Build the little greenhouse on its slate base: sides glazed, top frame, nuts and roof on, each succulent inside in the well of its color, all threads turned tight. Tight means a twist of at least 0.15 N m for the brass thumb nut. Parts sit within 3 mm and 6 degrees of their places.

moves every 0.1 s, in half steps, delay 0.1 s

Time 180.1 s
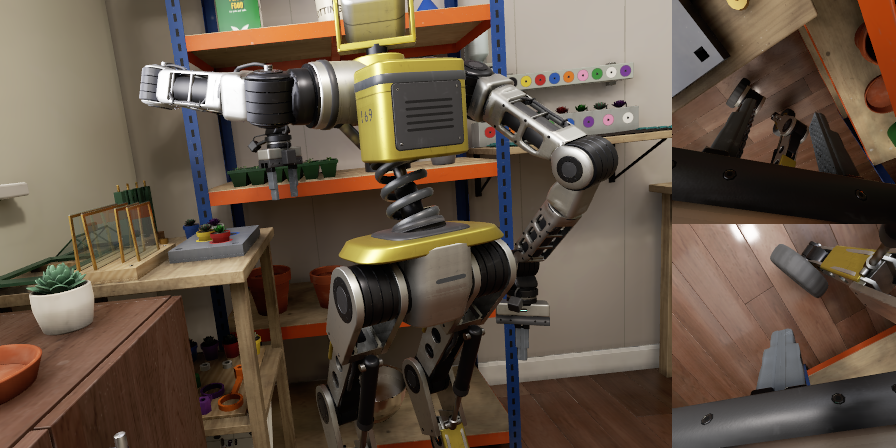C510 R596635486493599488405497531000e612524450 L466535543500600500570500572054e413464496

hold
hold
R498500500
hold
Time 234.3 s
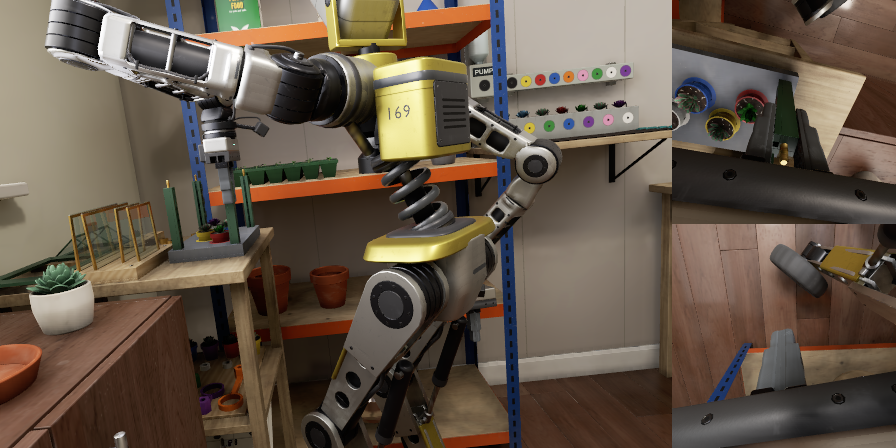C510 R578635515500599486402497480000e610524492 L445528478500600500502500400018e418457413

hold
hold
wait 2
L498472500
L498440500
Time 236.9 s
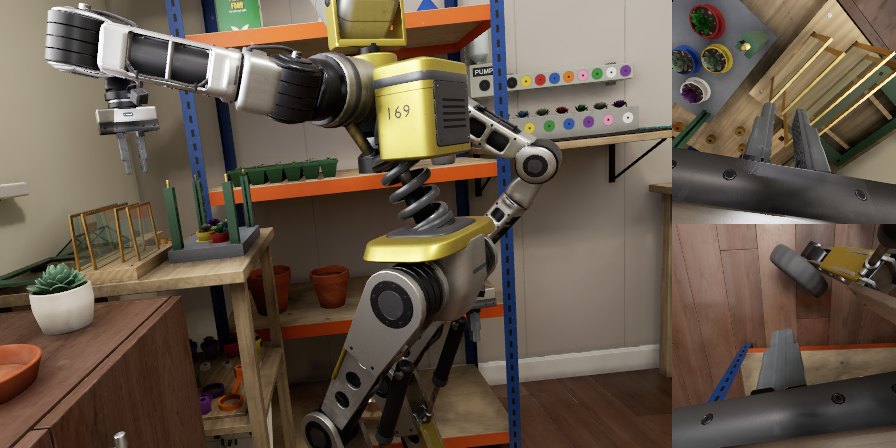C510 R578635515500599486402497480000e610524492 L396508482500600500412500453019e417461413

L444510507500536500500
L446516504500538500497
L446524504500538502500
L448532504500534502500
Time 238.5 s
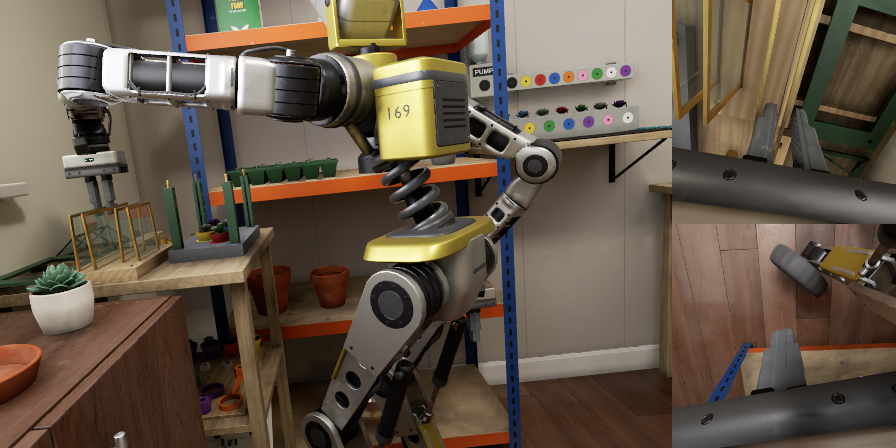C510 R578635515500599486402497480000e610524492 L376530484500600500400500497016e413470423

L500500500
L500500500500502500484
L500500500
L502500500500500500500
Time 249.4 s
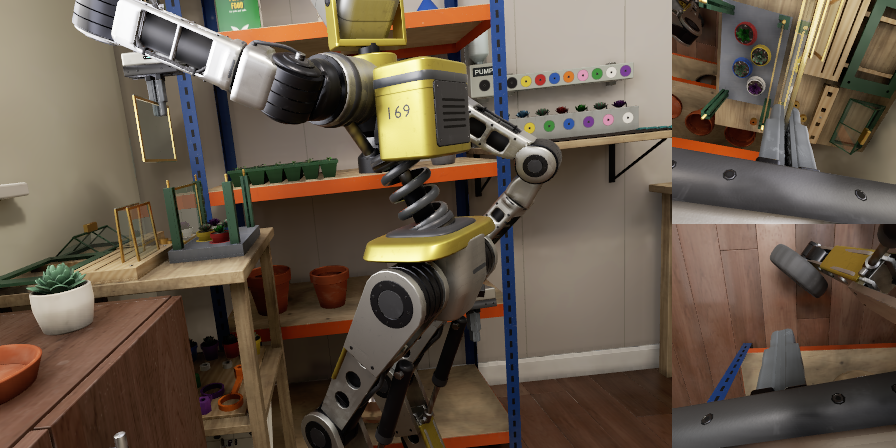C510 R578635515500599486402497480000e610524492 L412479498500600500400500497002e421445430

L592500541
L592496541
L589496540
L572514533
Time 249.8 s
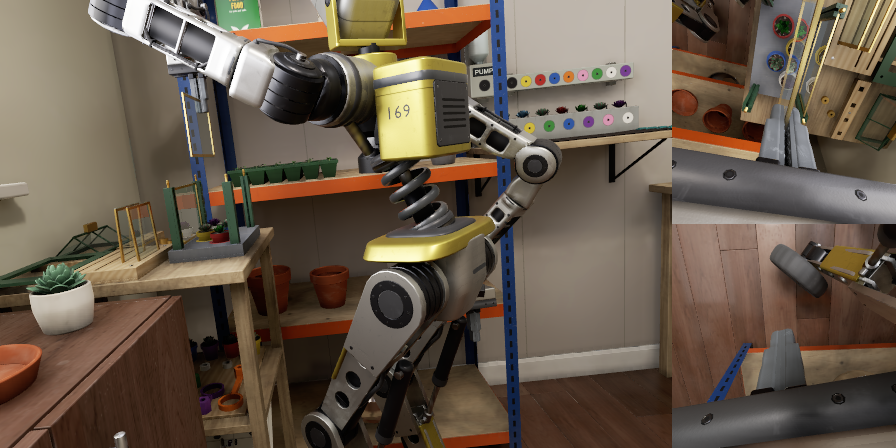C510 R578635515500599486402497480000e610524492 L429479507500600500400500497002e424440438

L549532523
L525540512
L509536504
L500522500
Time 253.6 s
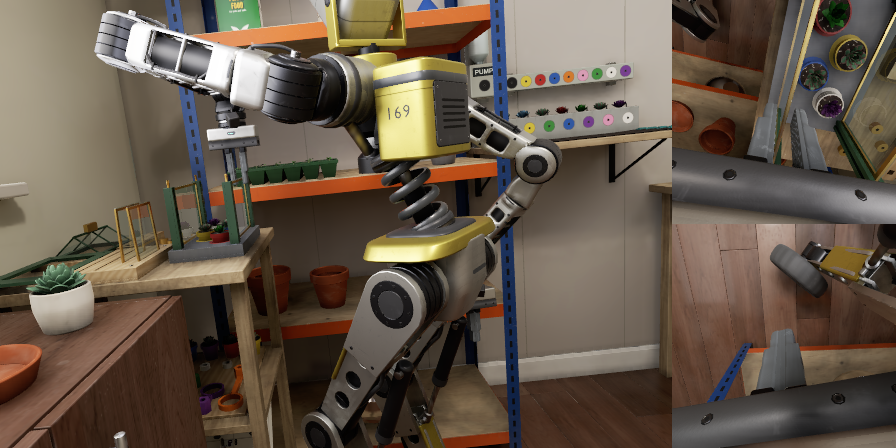C510 R578635515500599486402497480000e610524492 L444521513500600501400500498015e419452446

L447464455
L430492442
L424504435
L424504435e496518427
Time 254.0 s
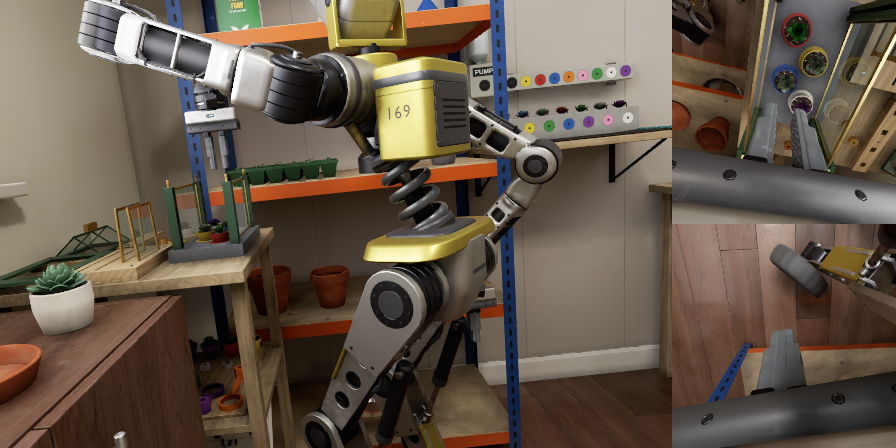C510 R578635515500599486402497480000e610524492 L433511504500600501400500498015e417452433

L424502435e501516431
L422500436498500500500e502520435
L422500436e505522440
L425504437e506522446
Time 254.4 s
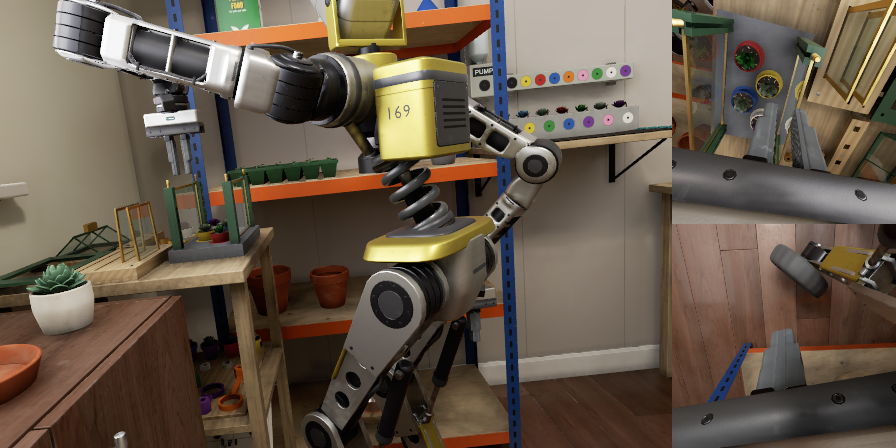C510 R578635515500599486402497480000e610524492 L416511490500600501400500498015e417457417

L429514440e507524452
L439528447e505524462
L461538467
L483540487
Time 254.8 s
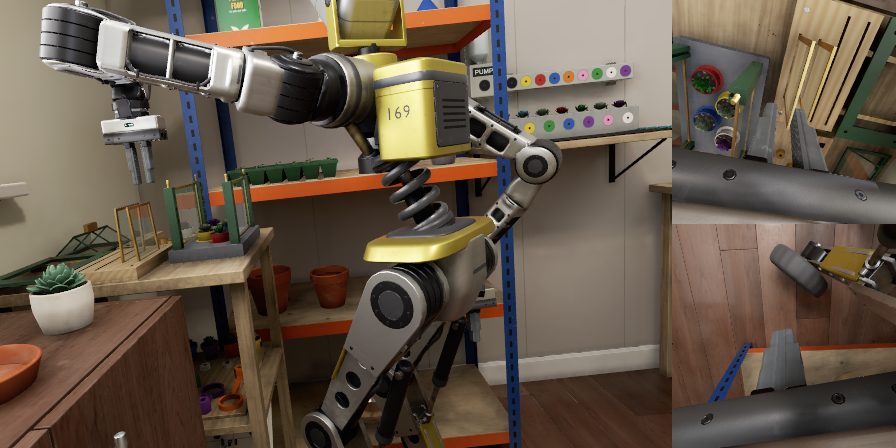C510 R578635515500599486402497480000e610524492 L401515477501600500400501498015e418462407

L495528497
hold
hold
hold
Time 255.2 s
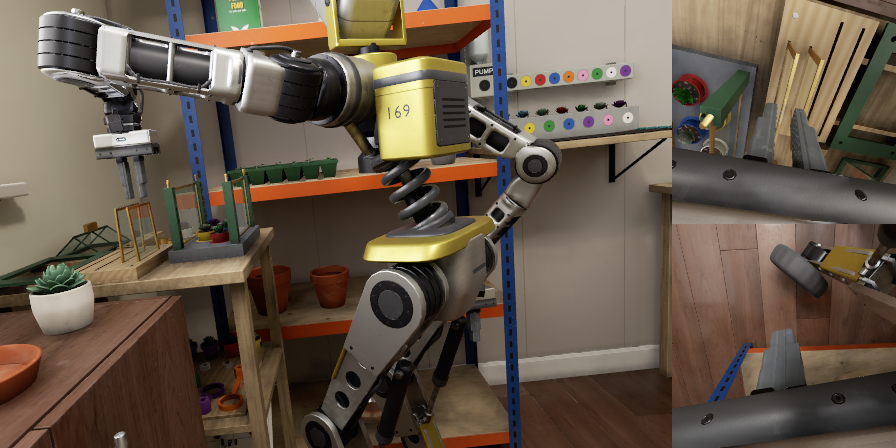C510 R578635515500599486402497480000e610524492 L398521475500600500400500498015e418464405

L500520502500502500500
L500540502
L500548500
L500542498
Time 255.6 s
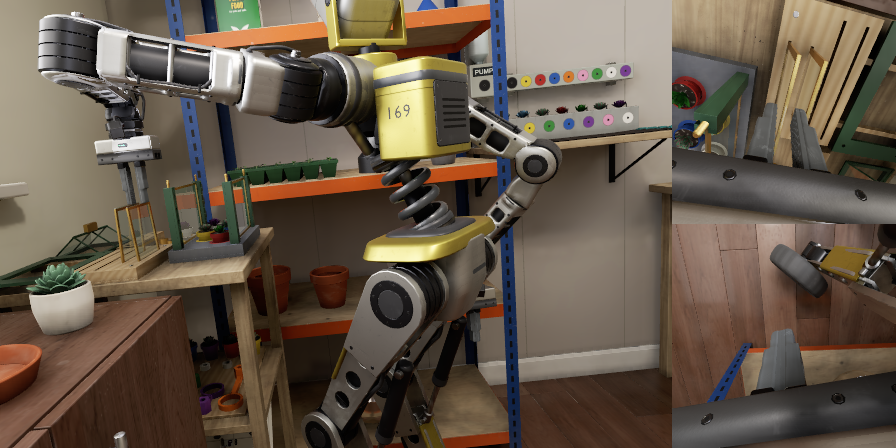C510 R578635515500599486402497480000e610524492 L398525475500600500400500499015e418466406

L500526500
hold
hold
L500500500500502500484
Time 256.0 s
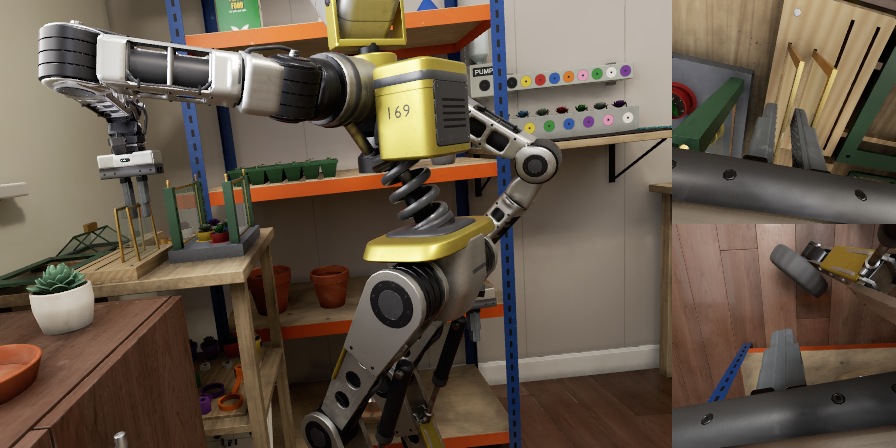C510 R578635515500599486402497480000e610524492 L398531475500600500400500498015e417468406

hold
L500500500500500500500
hold
hold
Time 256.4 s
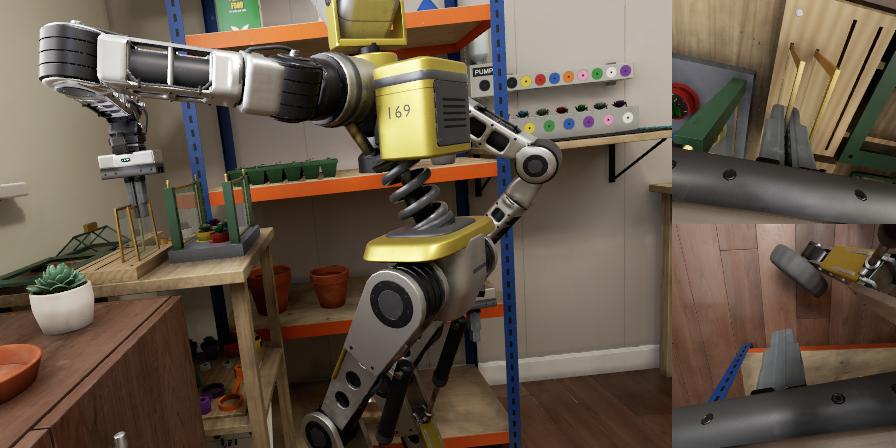C510 R578635515500599486402497480000e610524492 L399531475501600500400501499002e417468406

hold
L496478499
L496456501
L496442503
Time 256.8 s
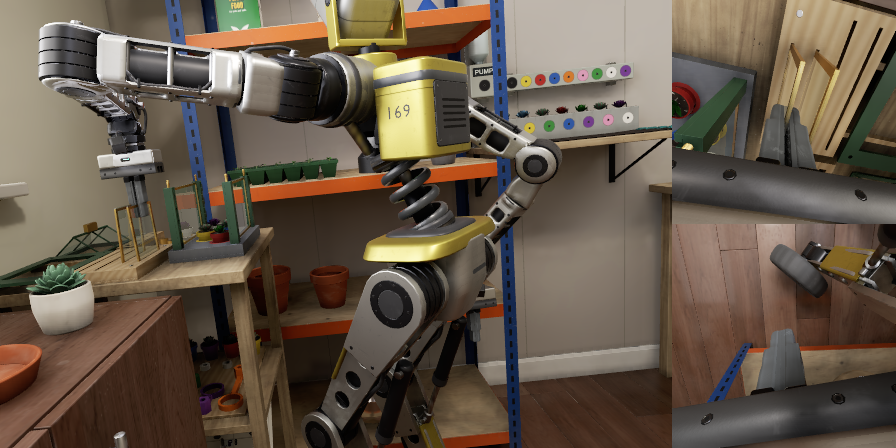C510 R578635515500599486402497480000e610524492 L399530475502600500400502499002e417467406

L499436504501504504500e505472505
L506426511500510502500
L512414520500518500500
L516406530500524500500
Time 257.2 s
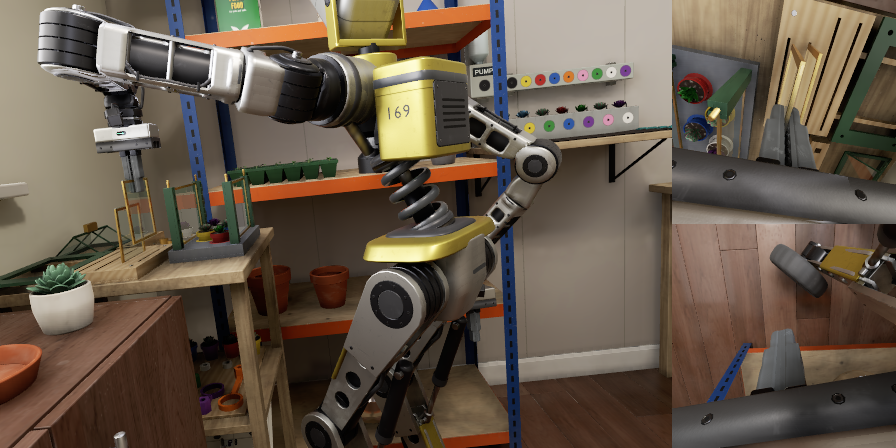C510 R578635515500599486402497480000e610524492 L399515476500600500400500502002e418462406

L519404535500528500500
L524412538500532500500
L524426540498536500500
L524446542498536500500e505466546
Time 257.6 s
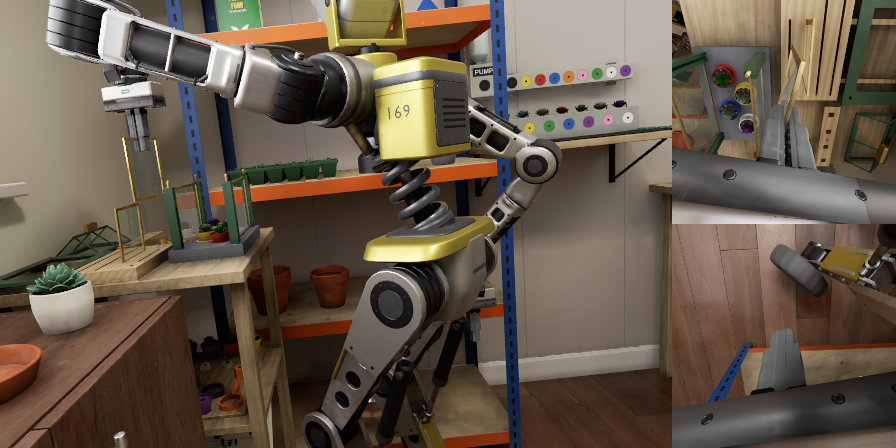C510 R578635515500599486402497480000e610524492 L403495483500600501403500523002e419454414

L525462544500536500500e504472544
L525472544500536500500e504480540
L523480544500536500500
L525490544500536498500
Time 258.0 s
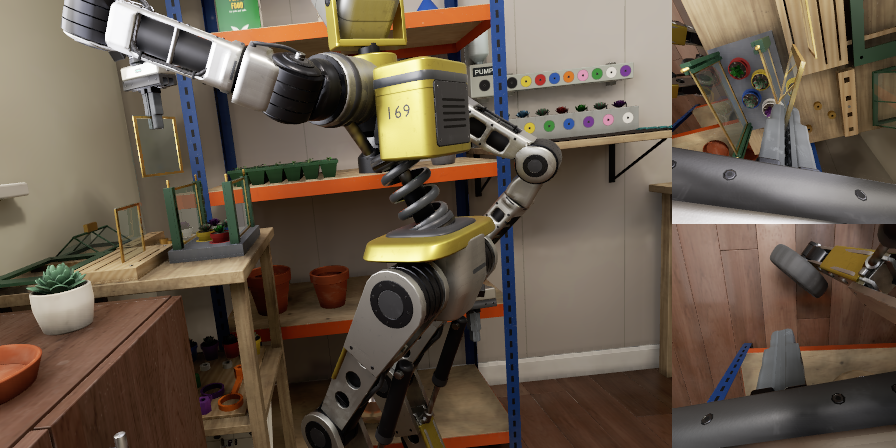C510 R578635515500599486402497480000e610524492 L409485493499600500413500549002e419448424

L524494542502538498500
L524498542502538500500
L525498544500536502500
L523500544500536500500
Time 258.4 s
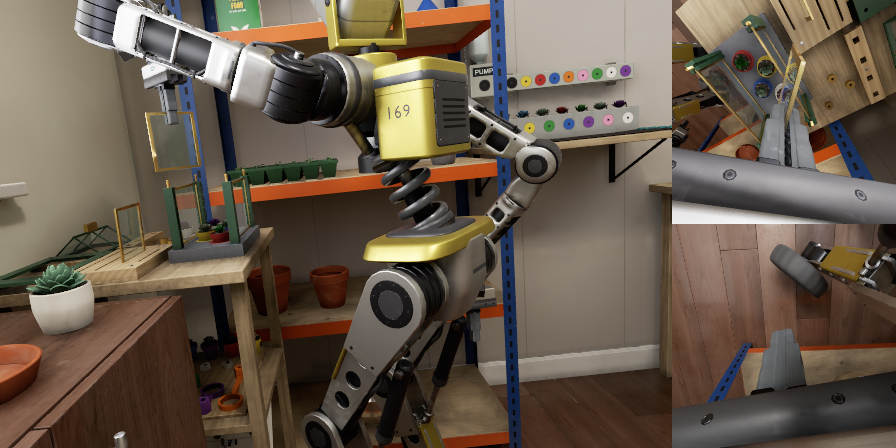C510 R578635515500599486402497480000e610524492 L414484502500600500430500572002e420447433

L525500544500536500500
L524498542500536500500
L524496542500536500500
L524492542500536500500
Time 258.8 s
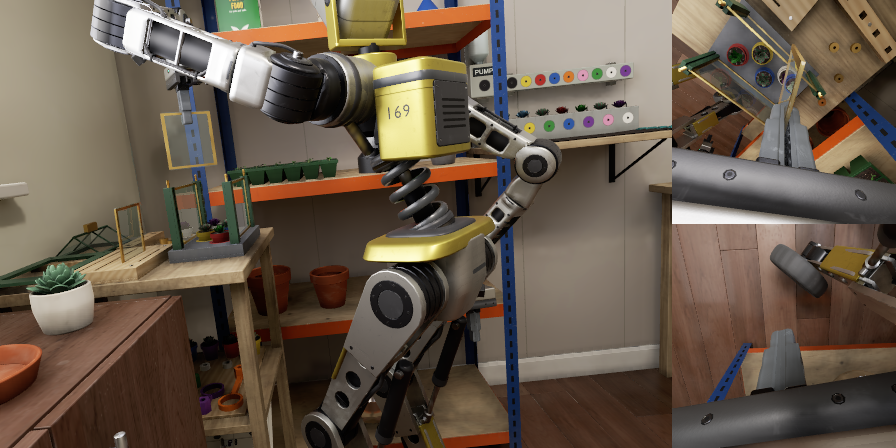C510 R578635515500599486402497480000e610524492 L419484512500600500452500588002e421447442

L525488544502536500500e516490542
L525482544502536500500
L524482542500536500500
L521498537500532500500
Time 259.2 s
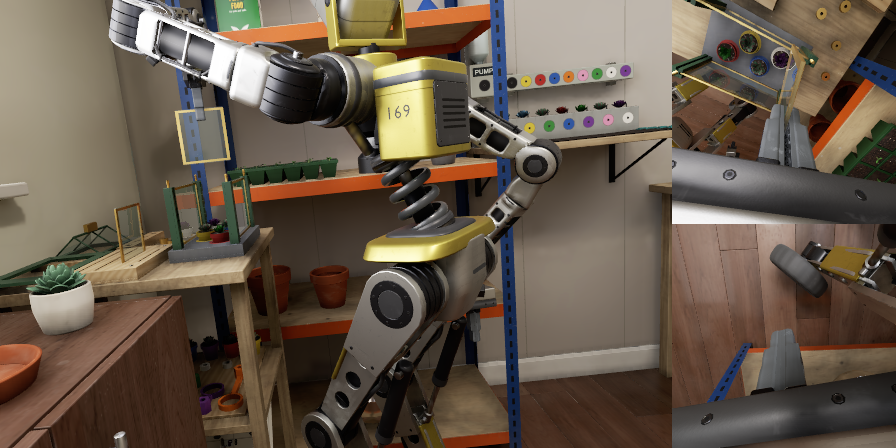C510 R578635515500599486402497480000e610524492 L424482520500600500475500597002e424445452

L516518530500526500500
L510532518500514500500
L503536507
L500524500
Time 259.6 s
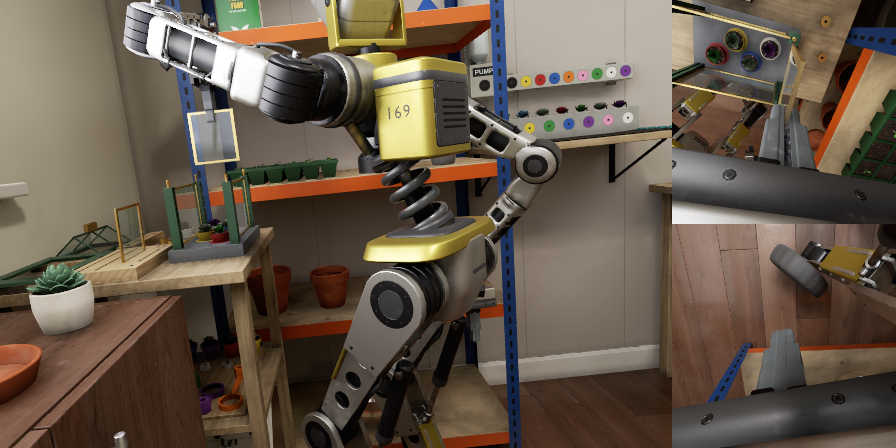C510 R578635515500599486402497480000e610524492 L428484528500600500497500600002e426447458

L500508498500500500500
hold
hold
L500510500
L500520500
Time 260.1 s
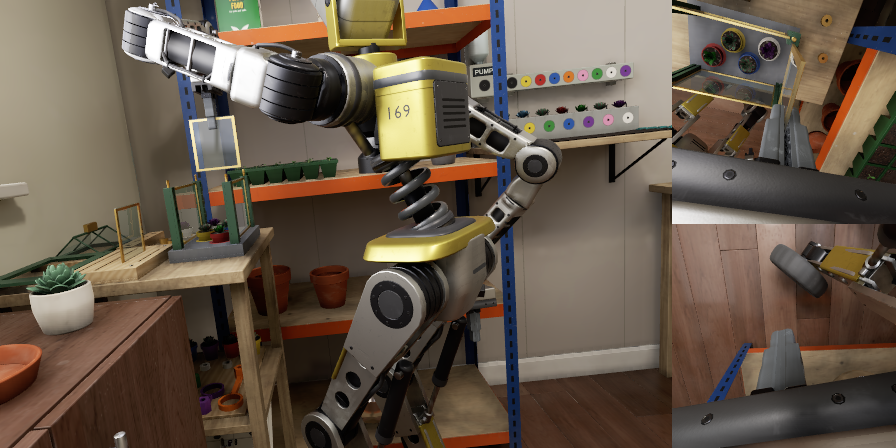C510 R578635515500599486402497480000e610524492 L428487528500600500498500600002e425448458

L500524500500502500500
L500524500
L500532500
L498540500
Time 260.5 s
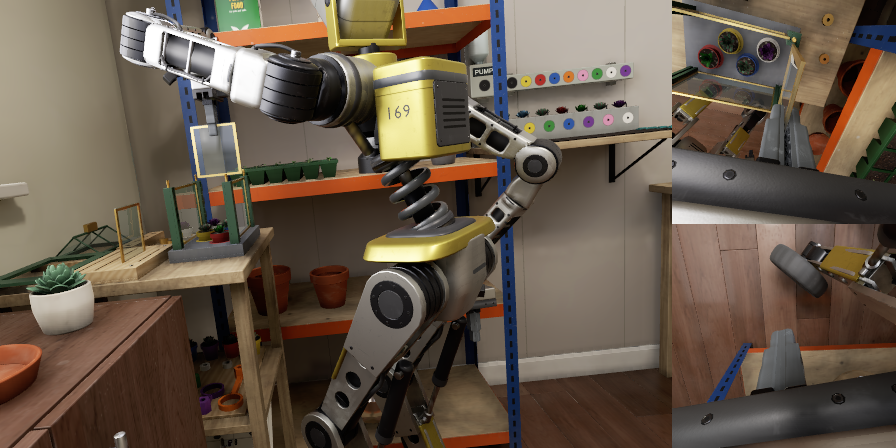C510 R578635515500599486402497480000e610524492 L429492528500600500498500600002e423450457

L498554500
L500566500
L500572500e489524494
L500572500
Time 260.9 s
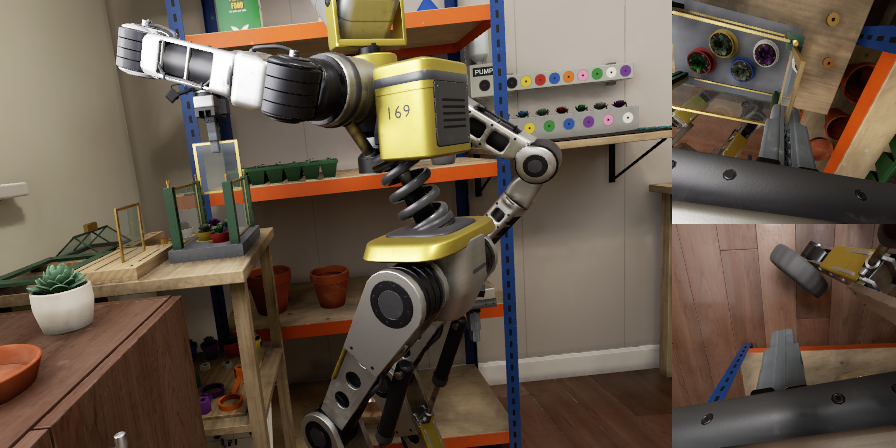C510 R578635515500599486402497480000e610524492 L428503528500600500498500600002e421456457

L500570500
L500568500
L500558498
L500544500
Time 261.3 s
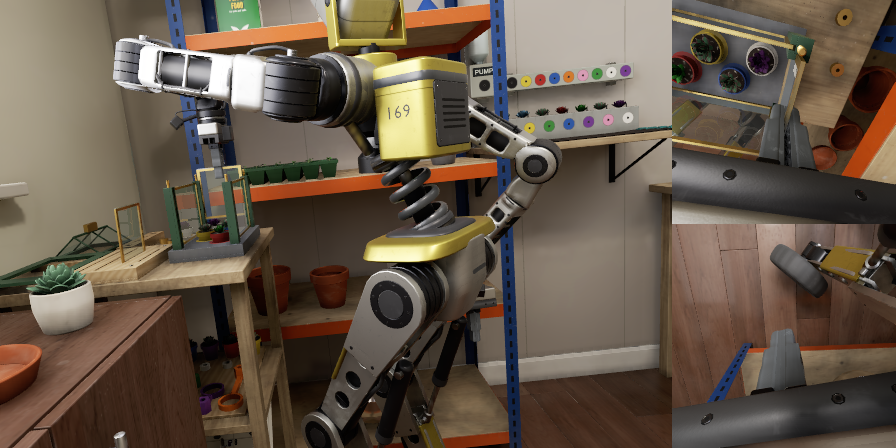C510 R578635515500599486402497480000e610524492 L428519528500600500498500600002e419462457

L500522500
hold
L500502500
hold
L500502500500500500514
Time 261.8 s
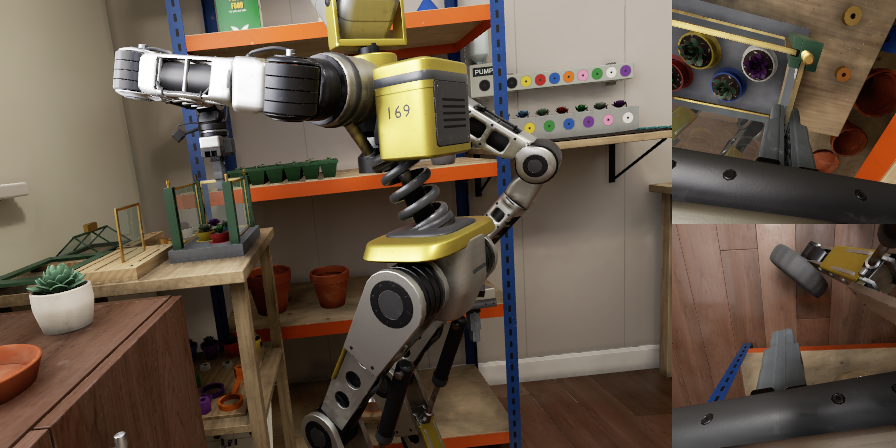C510 R578635515500599486402497480000e610524492 L428525528500600500498500600002e418464457

hold
hold
hold
hold
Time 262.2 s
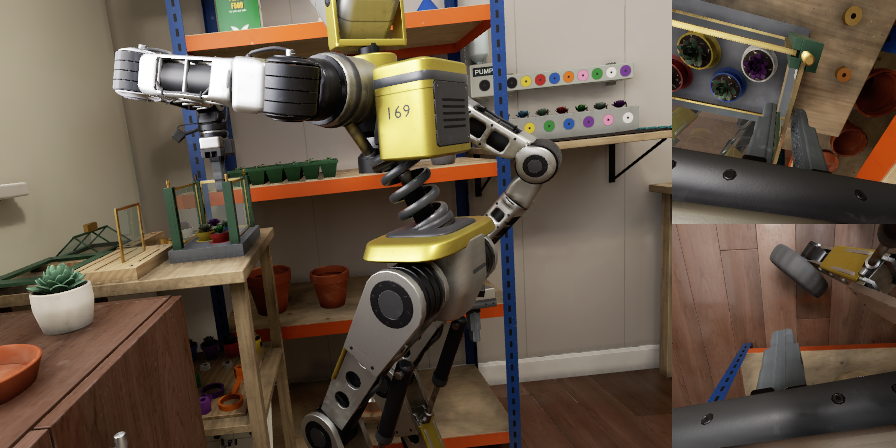C510 R578635515500599486402497480000e610524492 L428525528500600500498500600016e418465457

hold
L500470500
L500442498500498500500
L491432487500488500500
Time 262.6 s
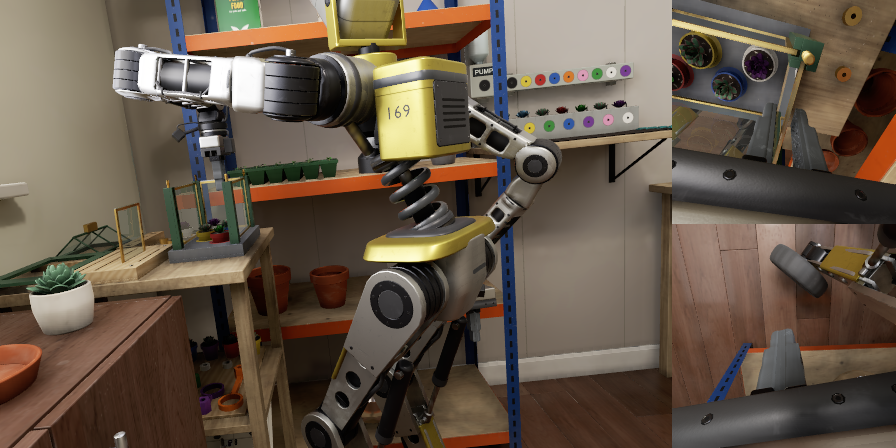C510 R578635515500599486402497480000e610524492 L428523528500600500498500600016e418464457

L481440473500476500500
L474464462500468500500
L471488457500464500500
L471500455500464500500
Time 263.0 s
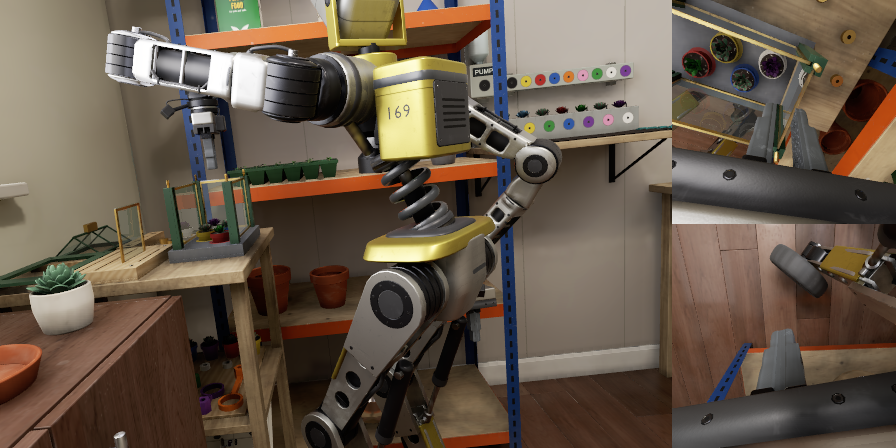C510 R578635515500599486402497480000e610524492 L425511523500600500483500599016e418458451

L471504455500462500500e493492454
L469504455500462500500e494496456
L469502455500462500500e494500456
L471502455500462500500
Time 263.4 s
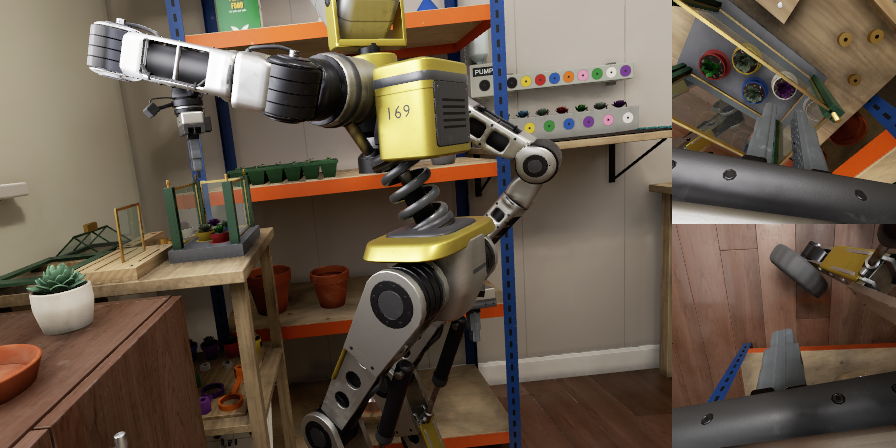C510 R578635515500599486402497480000e610524492 L418511513500600500456500590016e416458441

L471502457500464500500
L471502457498464500500
L469502455498462500500
L469502455500462500500
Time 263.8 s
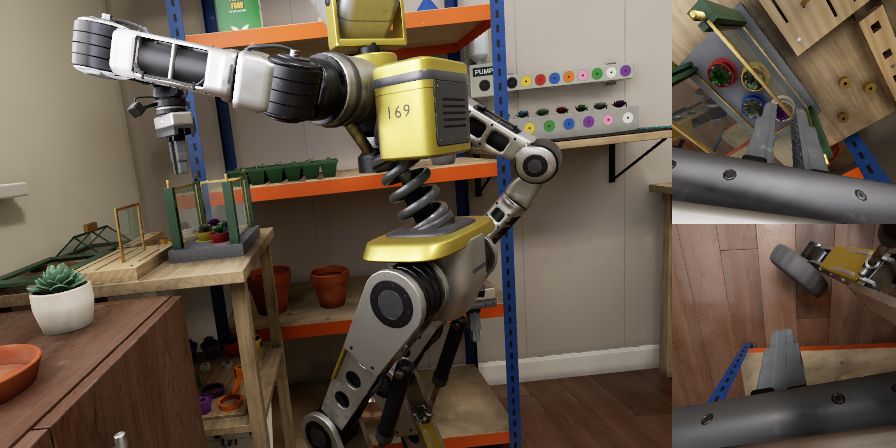C510 R578635515500599486402497480000e610524492 L412511503500600500432500574016e415458431

L471504455500464500500
L471504455500464500500
L471502457500462500500
L471502457500462500500
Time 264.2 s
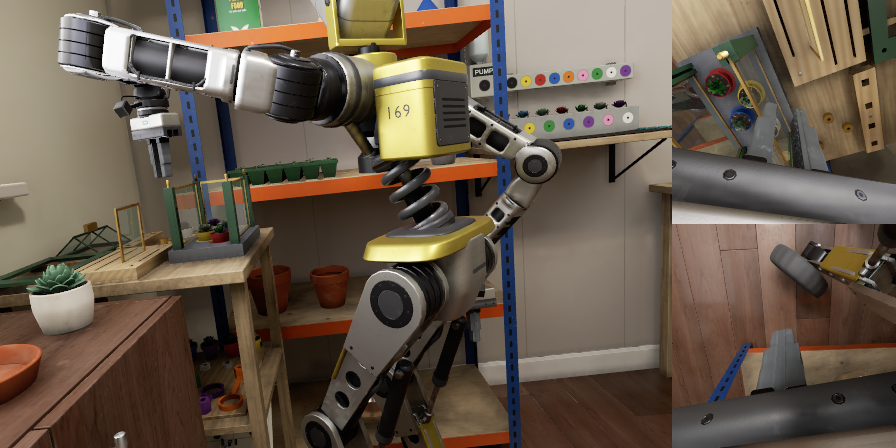C510 R578635515500599486402497480000e610524492 L405512493500600500414500552016e415460422

L469502455500462500500
L469502455500464500500e508500466
L471502455500464500500
L471508457500464500500
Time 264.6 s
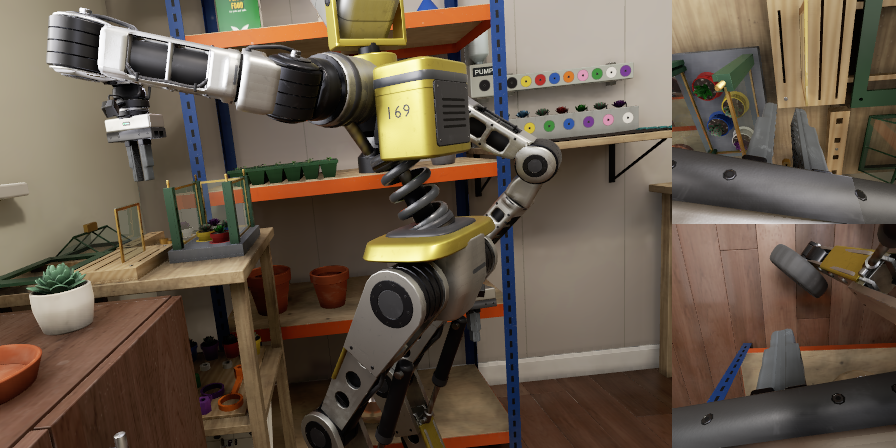C510 R578635515500599486402497480000e610524492 L399512484500600500403500525016e416461413

L472518459498466500500
L480534471498474500500
L489544484500486500500
L497530493
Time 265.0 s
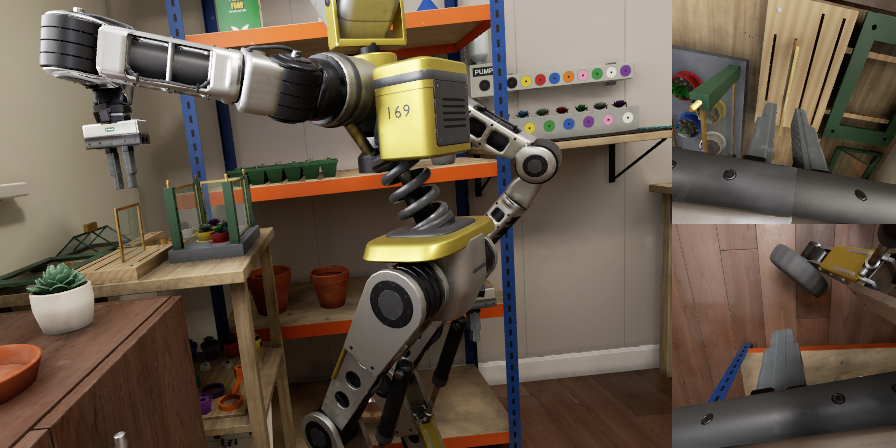C510 R578635515500599486402497480000e610524492 L393516475500600500400500501016e418464407

L500510498
hold
L500500502500500500500
L500502502
L500520502
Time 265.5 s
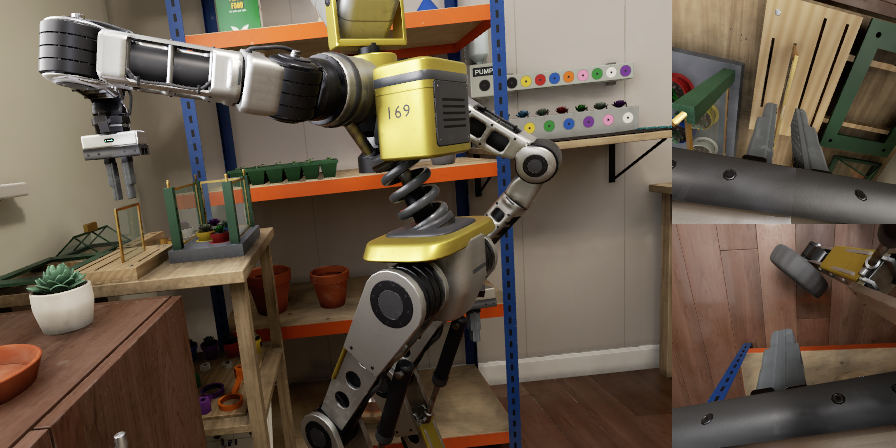C510 R578635515500599486402497480000e610524492 L393520474500600500400500499016e418465406

L499540504
L500548502
L500542502
L500526500
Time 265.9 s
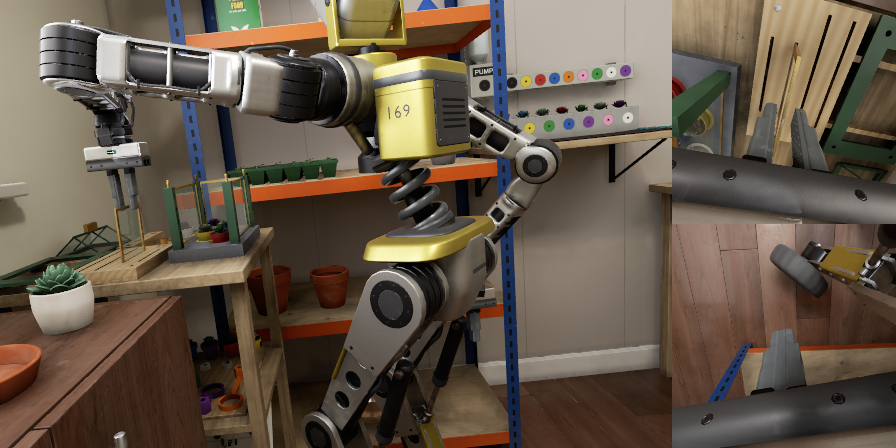C510 R578635515500599486402497480000e610524492 L393526475500600500400500499016e417468407

hold
hold
L500498500500498500484
hold
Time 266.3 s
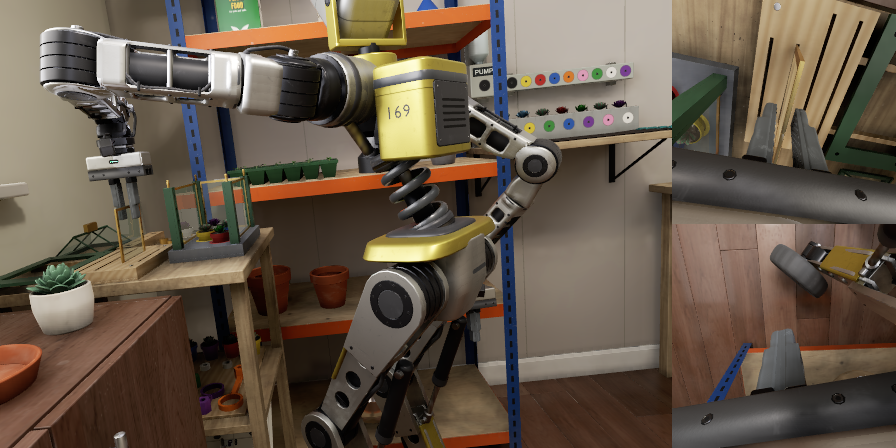C510 R578635515500599486402497480000e610524492 L393531475500600500400500499016e417469407

L500500500500500500500
hold
hold
hold
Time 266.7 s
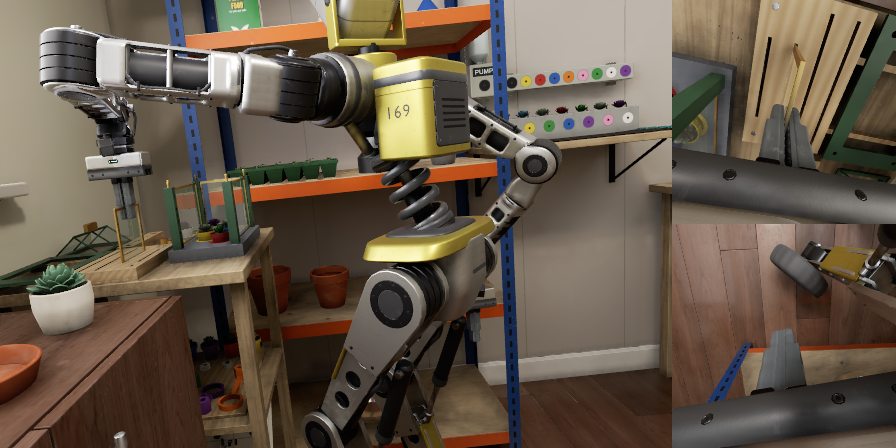C510 R578635515500599486402497480000e610524492 L392531475499600500400499498002e417469407

L504478499
L504454499
L506440497500504498500e506474499
L510440490500508498500e508478490
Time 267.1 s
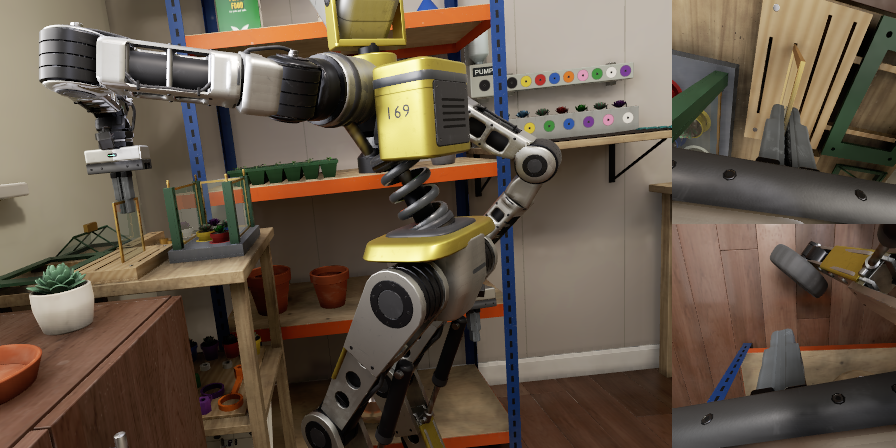C510 R578635515500599486402497480000e610524492 L392526475499600500400499498003e417467407

L519448474500520500500e513490473
L529460458500530500500
L533468451500536500500
L535474448500538498500
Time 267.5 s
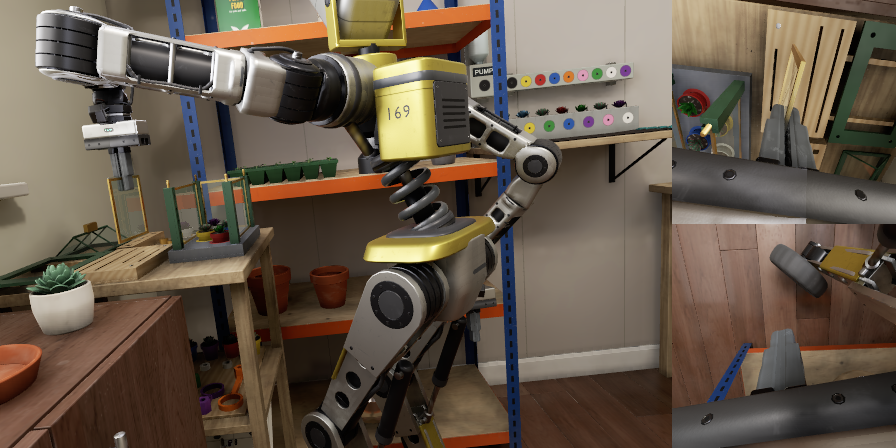C510 R578635515500599486402497480000e610524492 L397515469499600500401499512002e420465401

L535478448500538498500
L535478450500538500500
L534476457498538500500
L534474463498536500500
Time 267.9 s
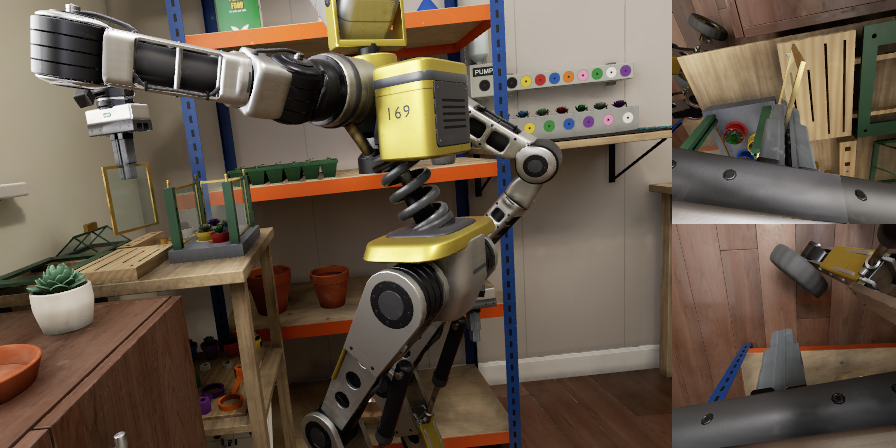C510 R578635515500599486402497480000e610524492 L404509458500600501408499540002e425468390

L534472473500536498500
L533472481500538498500
L531470494500538500500
L529468505500538500500
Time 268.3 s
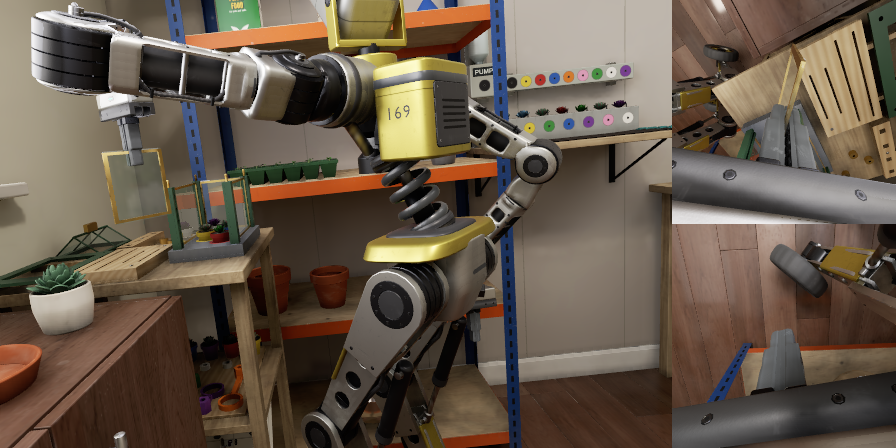C510 R578635515500599486402497480000e610524492 L412504452500600500424500564002e428470385

L529464515500538500500
L529462525500538500500e490470522
L528460537500536500500e486458535
L526460548500536500500e484454544
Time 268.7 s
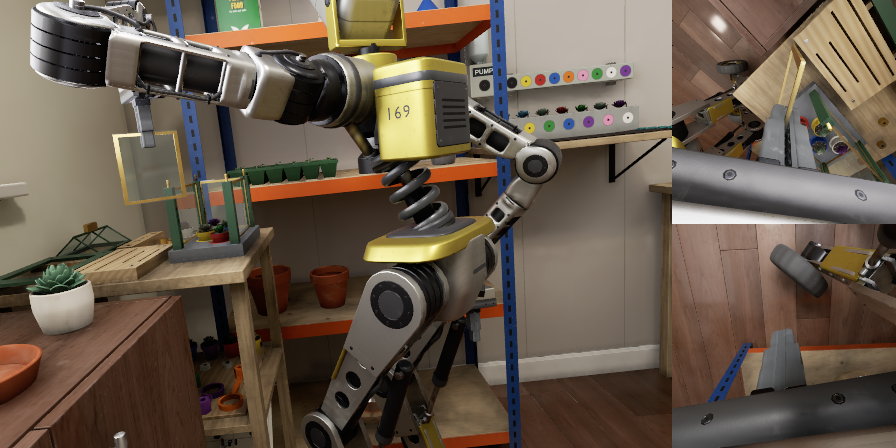C510 R578635515500599486402497480000e610524492 L418496455500600500445499584002e427467388

L527458554500538500500
L527456556500538500500
L527458558500538500500
L525462556500536500500
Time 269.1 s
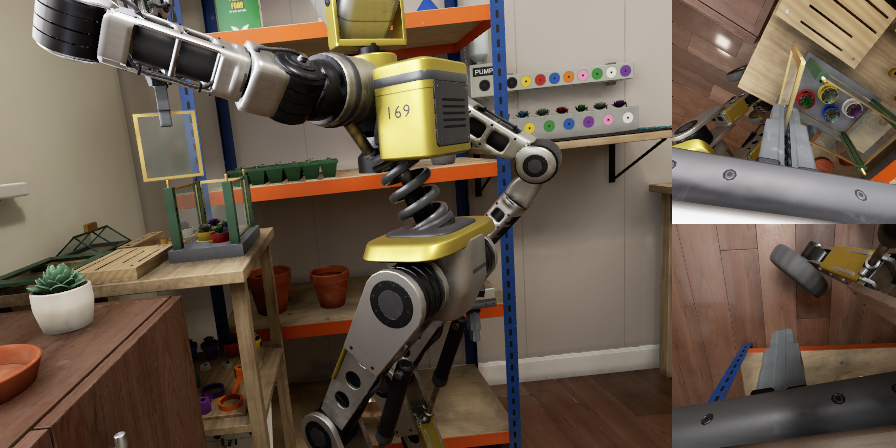C510 R578635515500599486402497480000e610524492 L424487466500600500471500596002e424457398

L522478551500532500500
L518500541500526500500
L511522524500516498500
L503534507e498508498
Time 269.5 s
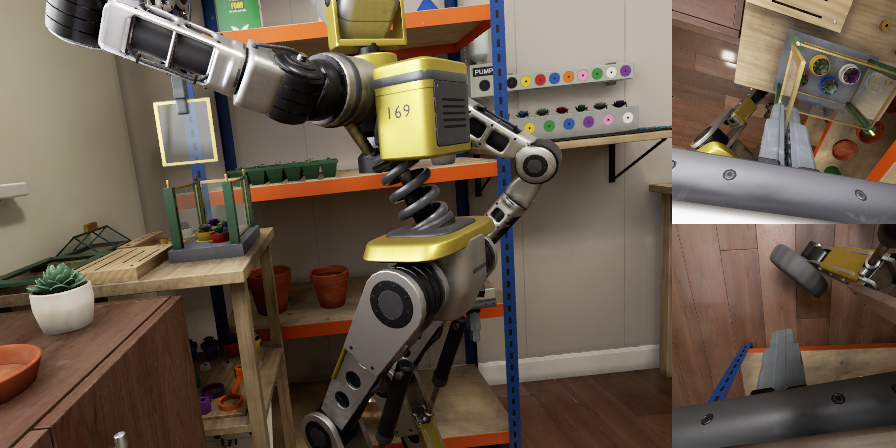C510 R578635515500599486402497480000e610524492 L429482477499600500495500600002e422451409

L500526500502500500500
hold
hold
hold
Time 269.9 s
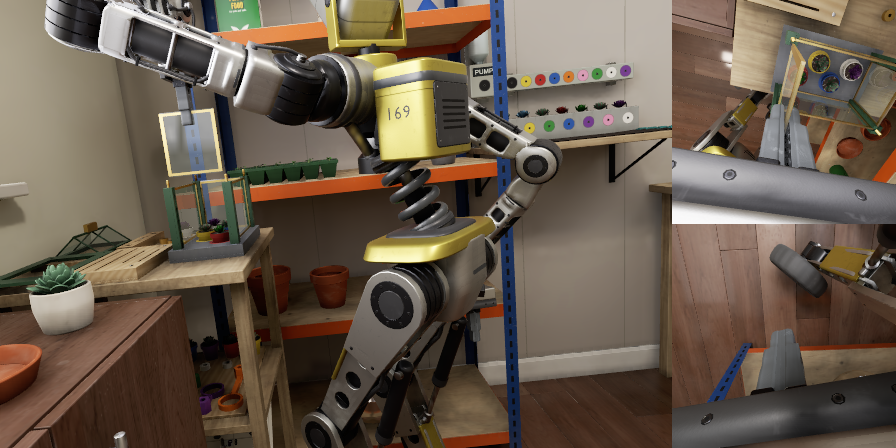C510 R578635515500599486402497480000e610524492 L430487478500600500498500600002e421452409

L500510498
L500520498
L502526500
L500526500
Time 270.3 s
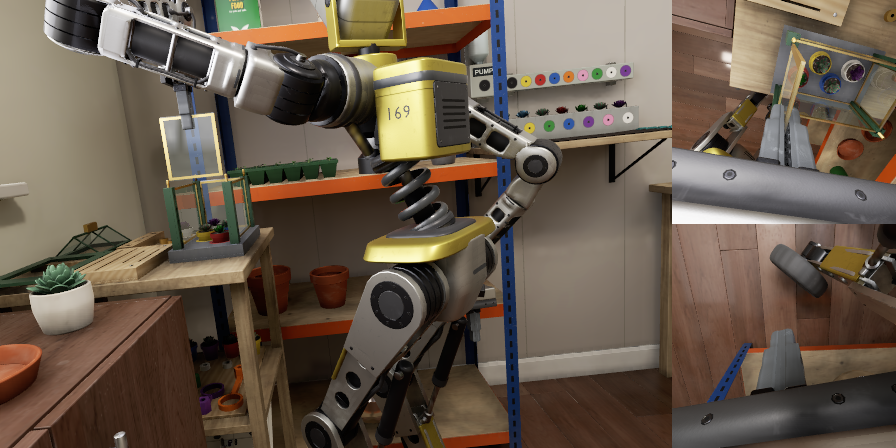C510 R578635515500599486402497480000e610524492 L429489478500600500498500600002e421453409

L500530500
L500538500
L500554500
L500566500
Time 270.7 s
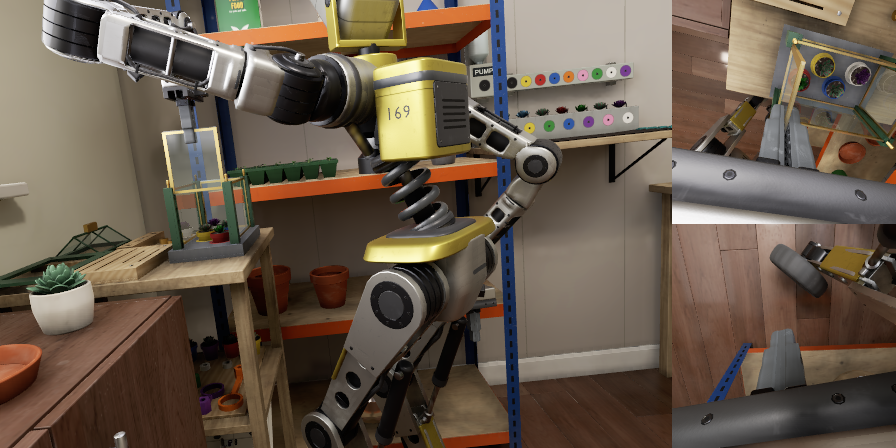C510 R578635515500599486402497480000e610524492 L430497478500600500498500600002e420456408

L500572500e495520495
L500572500
L500570500
L500568500
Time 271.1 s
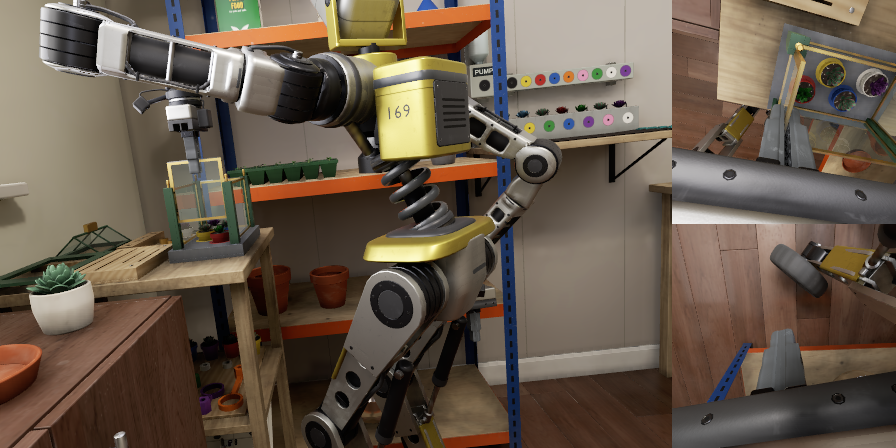C510 R578635515500599486402497480000e610524492 L430513478500600500498500600002e419461407

L500558500
L500544500
L500522500
L500506500
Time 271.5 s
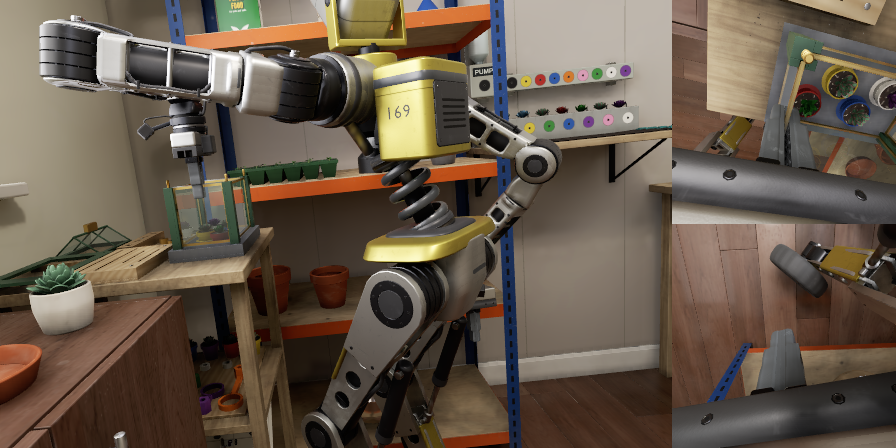C510 R578635515500599486402497480000e610524492 L430525478500600500498500600002e417466407

hold
hold
L500502500500500500514
hold
hold
